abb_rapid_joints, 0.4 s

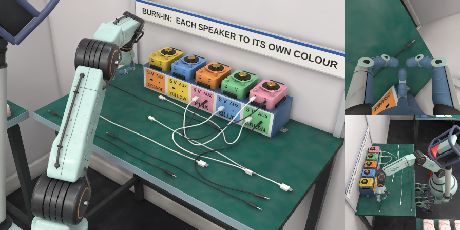R joints -27 25 64 17 64 -1, 558 352 66, 6 43 -90, 93 30 21, 18, tips 0 -17 133, 15 9 133, -15 9 133. Torso joints 11. Base. Camera -481 -704 828, 67 50 -54, 60 -80 1
MoveAbsJ [-27.0,25.1,64.2,16.6,64.2,-0.5], vmax, fine, tool0;
g_MoveTo 18.5;
Set_thumb [0.0,-17.3,132.7];
Set_index [15.0,8.6,132.5];
Set_middle [-14.8,8.6,132.9];
Set_torso [11.4];
Set_base [0.0,0.0,0.0];

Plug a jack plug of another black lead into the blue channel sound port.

MoveAbsJ [-28.4,30.1,62.0,17.8,63.3,-5.6], vmax, fine, tool0;
g_MoveTo 18.7;
Set_thumb [0.0,-17.5,133.0];
Set_index [14.9,8.7,132.8];
Set_middle [-14.9,8.7,132.8];
Set_base [-0.1,0.0,0.0];
